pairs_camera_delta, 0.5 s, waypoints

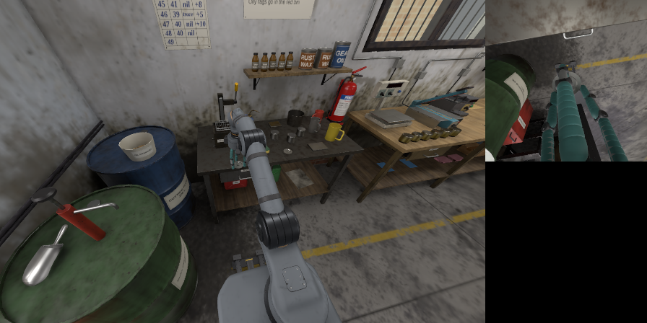R -28 12 967, 0 74 68, 70 -49 53, 65. Base. Head -14 42. Camera 1590, 0 -74 -67

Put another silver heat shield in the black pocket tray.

position x=+1 y=+0 z=+0 rotation rx=+0.1 ry=-0.1 rz=+0.1 grip=-8 | base forward=-155 left=+7 turn_left=+15.1
